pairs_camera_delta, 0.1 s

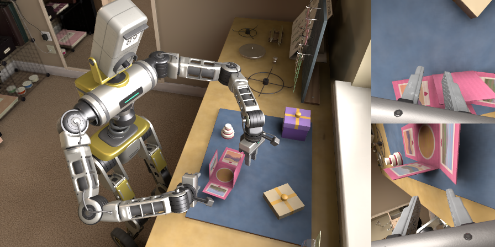R 45 225 1201, 31 -15 94, -2 99 16, 42. L 259 145 1234, 7 77 63, -67 50 -54, 30. Base. Camera 1073, -5 -71 -70

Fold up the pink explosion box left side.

R: position x=+2 y=-12 z=-9 rotation rx=-3.4 ry=+1.6 rz=-9.3 | L: position x=+12 y=-13 z=+15 rotation rx=-2.3 ry=+6.9 rz=+5.3 | base forward=+0 left=+0 turn_left=+0.0
